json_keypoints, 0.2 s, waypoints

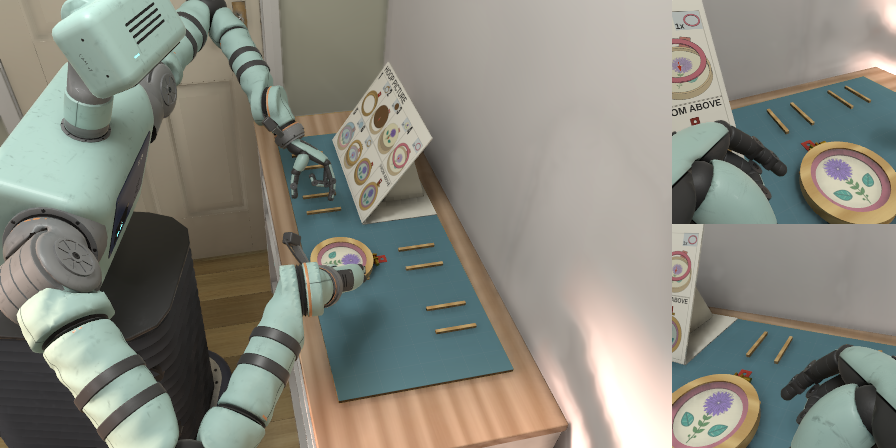R 493 -23 108, -25 66 -71, 96 26 -11, 41, tips 13 2 105, 13 75 105, 5 37 63. L 437 194 107, -2 -70 -71, -99 -8 11, 40, tips 12 -3 104, 13 -76 105, 5 -37 62. Base. Camera 508 -733 884, -2 73 -68, 100 4 1
{"right": {"points": [523.1, -101.9, 193.1, 463.4, -30.8, 111.2, 522.0, -15.2, 104.7], "thumb": [12.8, 2.4, 104.6], "index": [12.9, 75.4, 105.3], "middle": [5.1, 36.6, 62.9]}, "left": {"points": [440.0, 278.2, 192.2, 407.4, 191.5, 110.2, 467.2, 196.2, 103.6], "thumb": [12.3, -3.2, 104.5], "index": [12.7, -75.6, 105.4], "middle": [5.1, -36.6, 62.4]}, "base": [0.0, 0.0, 0.000]}

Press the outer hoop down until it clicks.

{"done": true}
